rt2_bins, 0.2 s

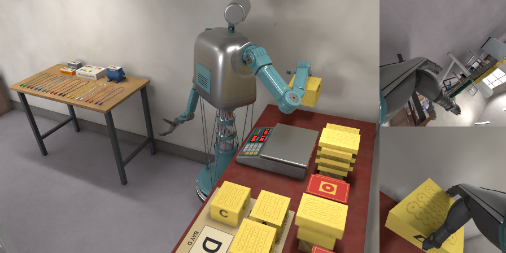R 414 -252 1054, 21 13 -97, 83 50 25, 96, tips 16 -24 116, 22 117 118, 4 117 119. L -379 236 740, -92 2 39, 39 1 92, 96, tips 15 12 123, 21 -106 124, 4 -106 125. Base. Camera -970 -1553 1933, 34 77 -54, 89 -45 -7

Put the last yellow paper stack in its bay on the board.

0 128 128 128 128 128 128 0 127 128 129 128 128 128 129 127 128 128 128 128 128 128 128 0 128 128 128 128 128 128 128 128 128 128 128 128
